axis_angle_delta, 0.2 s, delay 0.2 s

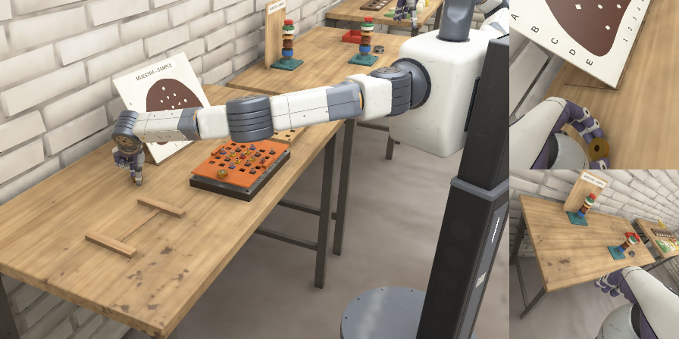R 398 -341 328, 0 0 -100, 88 -48 0, 96, tips 15 -12 123, 21 106 124, 4 106 125, -13 107 122, -28 104 102. L 571 632 15, 0 1 -100, -92 38 0, 23, tips 15 -26 124, 23 -65 125, 6 -64 125, -10 -40 63, -21 -39 57. Base. Camera -548 1207 726, 64 -59 -49, -67 -74 0

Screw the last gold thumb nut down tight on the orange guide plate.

right position: 0.0 0.0 0.0
left position: -0.3 -1.4 6.9; rotation: -0.02 -0.02 1.00 9.9; gripper: 0.8; thumb: 0.1 -1.0 -0.2; index: 0.0 0.4 -0.1; middle: 0.0 0.6 -0.2; ring: 0.0 0.0 -0.4; little: 0.1 -0.1 -0.3
base: 0.0 0.0 0.0
